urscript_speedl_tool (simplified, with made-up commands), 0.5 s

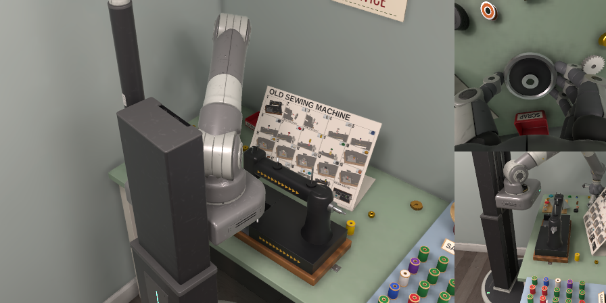R -35 1297 1747, 0 100 0, -48 0 88, 102, tips 0 -63 176, 30 54 178, 0 62 178, -30 54 178. Base. Camera 1321, -1 62 79, 100 2 0

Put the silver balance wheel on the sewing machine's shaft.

speedl(in_tool([-0.001, 0.000, -0.101, 0.00, 0.00, 0.00]), a=5)
rq_move(110)
set_thumb([0.000, 0.000, 0.000])
set_index([0.000, 0.000, 0.000])
set_middle([0.000, 0.000, 0.000])
set_ring([0.000, 0.000, 0.000])
set_base([0.000, 0.000, 0.000])
